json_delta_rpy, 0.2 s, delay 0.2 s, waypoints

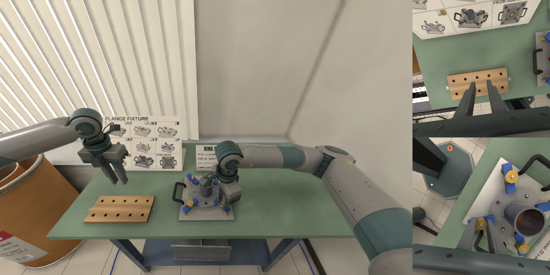R 441 -65 211, 0 0 -100, 92 40 0, 27. L 485 342 296, 0 0 -100, 0 -100 0, 29. Base. Head 0 35. Camera 143 2 749, 81 0 -58, 0 -100 0

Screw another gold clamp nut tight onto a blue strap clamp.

{"right": {"position": {"x": 0.3, "y": -0.1, "z": 0.3}, "rotation": {"roll": 0.4, "pitch": -0.1, "yaw": 51.8}, "grip": 0.27}, "left": {"position": {"x": 0.1, "y": 0.2, "z": -0.1}}, "base": {"forward": 0.1, "left": -0.1, "turn_left": 0.0}}
